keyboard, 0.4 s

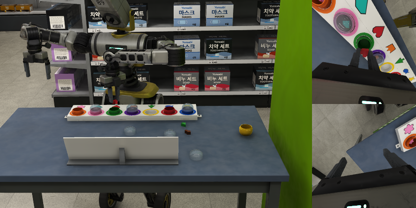R -595 606 1875, 0 100 0, 94 0 -35, 110. L -211 685 1736, 0 100 0, 83 0 56, 23. Base. Camera 779, -1 38 92, 100 2 0

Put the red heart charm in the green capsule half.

L> a5 f14 w2 q4 x3
